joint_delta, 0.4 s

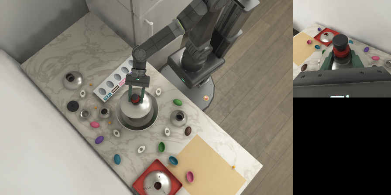R joints 6 13 95 62 48 94, 543 70 287, 58 60 -54, 72 -69 1, 46. Torso joints 412. Camera 672 336 1266, -17 -24 -96, -81 59 0

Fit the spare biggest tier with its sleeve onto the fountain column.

R516567544595470353493
